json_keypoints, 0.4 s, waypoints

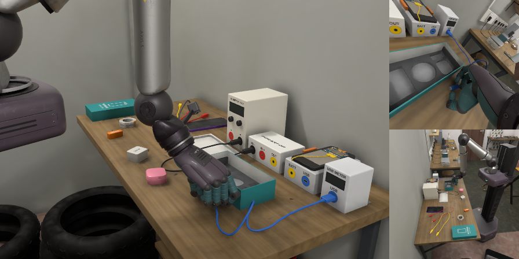R 352 -262 0, 13 2 -99, 21 -98 0, 15, tips 17 26 106, 17 68 108, 6 44 74, -10 40 66, -21 39 60. Base. Camera -146 -692 408, 67 65 -35, 70 -72 0
{"arm": {"points": [336.6, -264.8, 119.1, 348.1, -245.1, 0.0, 355.3, -279.1, 0.1], "thumb": [17.4, 26.1, 106.2], "index": [17.4, 68.0, 107.6], "middle": [6.1, 43.6, 74.3], "ring": [-9.7, 40.4, 66.1], "little": [-21.0, 38.9, 59.9]}, "base": [0.0, 0.0, 0.000]}

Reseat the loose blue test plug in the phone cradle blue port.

{"arm": {"points": [321.1, -265.8, 114.9, 323.7, -242.8, -4.2, 344.1, -271.2, -4.1], "thumb": [17.5, 26.0, 106.3], "index": [17.3, 68.5, 107.6], "middle": [5.9, 43.8, 73.4], "ring": [-9.7, 40.5, 65.7], "little": [-21.7, 38.8, 59.5]}, "base": [0.2, -0.1, 0.000]}
